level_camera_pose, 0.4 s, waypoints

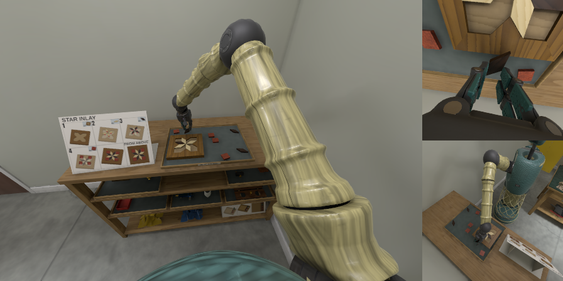R -163 528 827, 3 92 39, -100 0 9, 28. Camera 612, 0 62 78, 100 0 0
R459632457503592539400500509028

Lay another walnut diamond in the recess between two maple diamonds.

R461634440496592538400500491000
